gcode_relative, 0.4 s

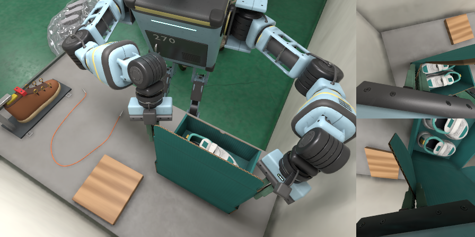R 567 74 1135, 37 16 -91, -29 96 5, 5. L 635 383 1134, 30 -28 -91, -66 -75 2, 5. Base. Camera 827 209 1747, -48 -12 -87, -29 96 3

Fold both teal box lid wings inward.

T1 G91 G1 X-4.0 Y9.7 Z-0.6 A1.3 B-0.2 C-15.5 S6.6
T2 G91 G1 X-6.5 Y-6.2 Z-0.1 A0.1 B-0.4 C15.7 S6.9
